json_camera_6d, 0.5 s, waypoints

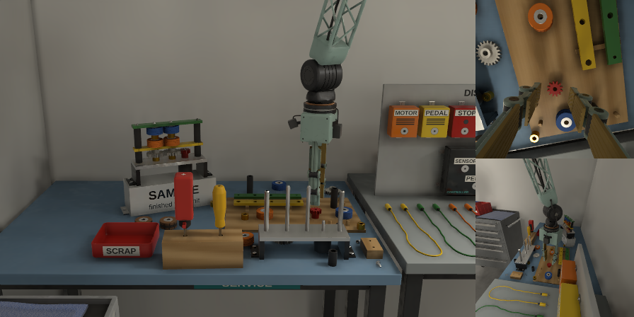R 225 99 1434, 0 96 28, 34 -27 90, 54. Camera 563, 0 -96 -29
{"arm": {"position": [0.225, 0.099, 1.434], "rotation": [-0.940, -0.092, 0.329, 0.342, -0.266, 0.901], "gripper": 0.054}}

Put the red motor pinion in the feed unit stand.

{"arm": {"position": [0.225, 0.139, 1.446], "rotation": [-0.939, -0.093, 0.330, 0.343, -0.266, 0.901], "gripper": 0.054}}
